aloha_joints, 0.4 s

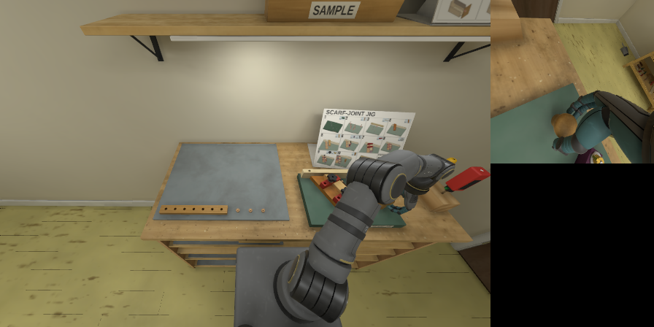R joints 31 49 -41 73 24 70 91, 341 -423 951, 47 16 -87, -82 -27 -50, 43, tips 13 9 105, 20 66 105, 5 65 105. Torso joints 574. Base. Head 0 49. Camera 18 158 1544, 66 0 -75, 0 -100 0
[0.536, 0.853, -0.722, 1.274, 0.424, 1.218, 1.592, 0.54, 0.013, 0.009, 0.105, 0.020, 0.066, 0.105, 0.005, 0.065, 0.105, 0.574, 0.000, 0.000, 0.000, 0.000, 0.849]

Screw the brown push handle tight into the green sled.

[0.712, 0.824, -0.482, 1.205, 0.298, 1.092, 0.558, 0.54, 0.013, 0.010, 0.105, 0.020, 0.067, 0.105, 0.005, 0.067, 0.105, 0.574, 0.000, 0.000, 0.000, 0.000, 0.849]
